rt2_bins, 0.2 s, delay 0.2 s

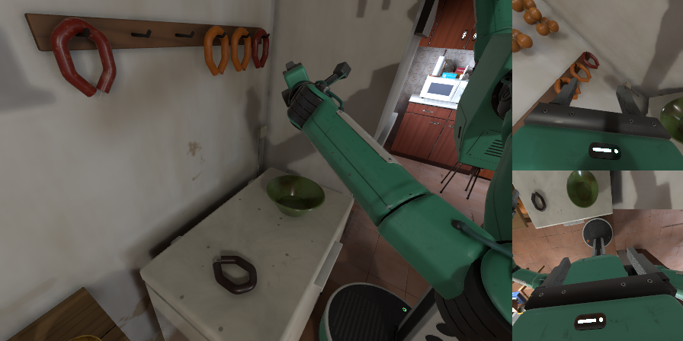R 342 -58 882, 0 0 -100, 0 -100 0, 110. L 554 262 618, 55 -83 7, -40 -34 -85, 76. Camera 281 870 734, 45 -72 -53, -83 -56 5

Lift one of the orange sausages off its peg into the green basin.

0 128 127 128 128 128 128 0 157 103 131 104 143 139 214
